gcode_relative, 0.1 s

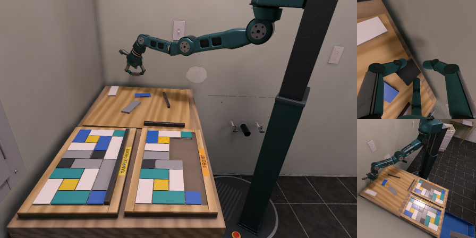R 786 10 140, 39 -48 -79, -42 -85 31, 46, tips 0 -34 153, 21 12 150, -30 18 153. Base. Camera -156 1027 565, 45 -75 -49, -84 -54 6

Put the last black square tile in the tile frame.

G91 G1 X0.5 Y-0.7 Z1.8 A0.0 B0.0 C0.0 S30.9
